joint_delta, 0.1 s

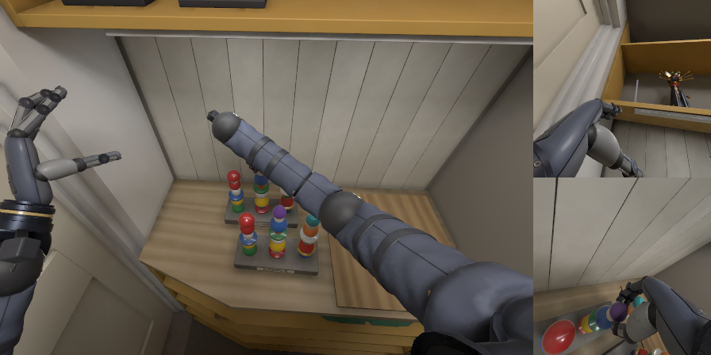R joints 54 3 -44 67 -1 -111 91, 644 -135 268, 0 0 -100, 44 -90 0, 31, tips 14 24 124, 24 70 125, 6 69 125, -10 42 56, -22 42 51. L joints 4 34 -4 132 -11 -10 89, 516 182 554, 72 -69 -3, -41 -39 -82, 96, tips 15 12 123, 21 -106 124, 4 -106 125, -13 -107 122, -28 -104 102. Torso joints 896. Camera 126 -20 787, 66 -17 -73, -25 -97 0

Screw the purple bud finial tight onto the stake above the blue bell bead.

R482538489563525542421499t500499500i500501500m500501500r500499500l501499501 L502499498500499498499500
